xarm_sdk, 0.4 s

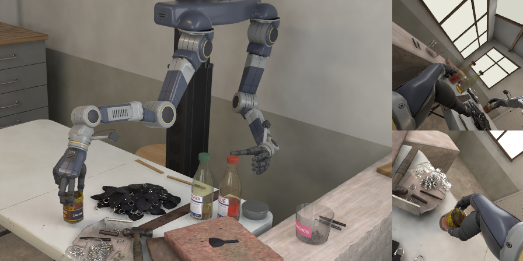R 177 -830 90, 0 0 -100, 42 -91 0, 51, tips 15 15 124, 24 79 125, 5 82 125, -10 41 58, -21 41 53. L 355 -249 102, -26 -96 7, -96 25 -12, 96, tips 15 12 123, 21 -106 124, 4 -106 125, -13 -107 122, -28 -104 102. Camera 1395 -1744 859, -60 72 -35, 75 66 5
right.set_servo_cartesian([177.3, -829.7, 90.4, -180.0, -0.1, 25.1])
right.set_gripper_position(448)
right.move_thumb(15.4, 14.5, 124.3)
right.move_index(23.7, 78.7, 125.1)
right.move_middle(4.9, 81.6, 124.7)
right.move_ring(-9.6, 40.9, 57.7)
right.move_little(-21.4, 40.6, 52.8)
left.set_servo_cartesian([354.9, -248.6, 101.8, -58.7, -81.8, 133.7])
left.set_gripper_position(850)
left.move_thumb(15.1, 12.0, 123.1)
left.move_index(21.1, -105.7, 124.2)
left.move_middle(4.0, -106.2, 125.3)
left.move_ring(-12.5, -106.9, 121.5)
left.move_little(-28.1, -104.4, 102.2)

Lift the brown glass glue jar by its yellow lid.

right.set_servo_cartesian([186.8, -787.9, 150.9, -180.0, 0.0, 25.5])
right.set_gripper_position(315)
right.move_thumb(20.2, 63.8, 105.1)
right.move_index(21.1, 51.1, 118.1)
right.move_middle(5.1, 56.0, 116.7)
right.move_ring(-10.5, 42.4, 55.6)
right.move_little(-21.4, 41.4, 51.1)
left.set_servo_cartesian([354.9, -248.1, 101.9, -58.6, -81.8, 133.6])
